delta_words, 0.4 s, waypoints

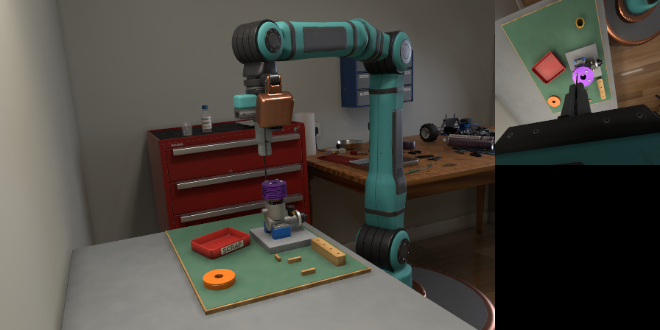R 26 153 891, 0 100 1, 96 0 27, 2. Camera 372, -2 20 98, 100 8 0

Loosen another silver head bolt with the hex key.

R right 3 down 1 away 3 ccw 56 close 2
